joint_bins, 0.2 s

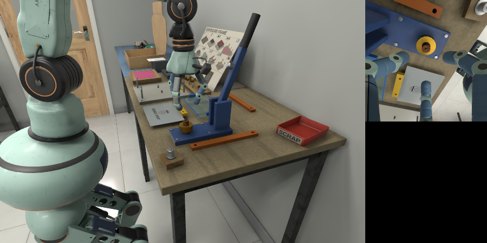R joints 21 -2 124 5 49 167, 311 -119 126, -1 1 -100, -98 19 1, 57, tips 0 -37 146, 31 18 147, -31 18 147. Torso joints 219. Base. Camera 117 -672 374, 28 83 -48, 94 -33 -3

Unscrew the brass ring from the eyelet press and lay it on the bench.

128 133 130 129 121 127 102 128 128 128 128 128 128 128 128 128 128 128 128 128
